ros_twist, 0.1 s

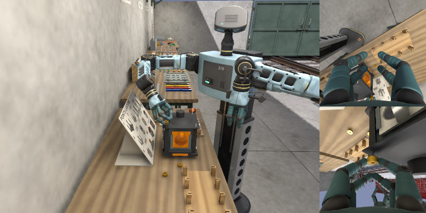R 439 -2 218, -16 68 -71, -97 -23 1, 19, tips 18 -18 130, 19 18 130, -19 5 127, -19 -7 127. L 325 293 296, 0 0 -100, 93 37 0, 22, tips 19 19 131, 19 -19 131, -19 -19 131, -19 19 131. Base. Camera 998 726 676, -53 -75 -39, -82 58 0

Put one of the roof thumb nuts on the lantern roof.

right_twist: {linear: {x: -0.009, y: 0.001, z: -0.031}, angular: {x: 0.00, y: 0.00, z: 0.00}}
right_gripper: {position: 0.005}
right_thumb: {thumb_x: 0.000, thumb_y: 0.000, thumb_z: 0.000}
right_index: {index_x: 0.000, index_y: 0.000, index_z: 0.000}
right_middle: {middle_x: 0.000, middle_y: 0.000, middle_z: 0.000}
right_ring: {ring_x: 0.000, ring_y: 0.000, ring_z: 0.000}
left_twist: {linear: {x: 0.000, y: 0.000, z: 0.000}, angular: {x: 0.00, y: 0.00, z: 0.00}}
left_gripper: {position: 0.022}
left_thumb: {thumb_x: 0.000, thumb_y: 0.000, thumb_z: 0.000}
left_index: {index_x: 0.000, index_y: 0.000, index_z: 0.000}
left_middle: {middle_x: 0.000, middle_y: 0.000, middle_z: 0.000}
left_ring: {ring_x: 0.000, ring_y: 0.000, ring_z: 0.000}
cmd_vel: {linear: {x: 0.000, y: 0.000}, angular: {z: 0.00}}
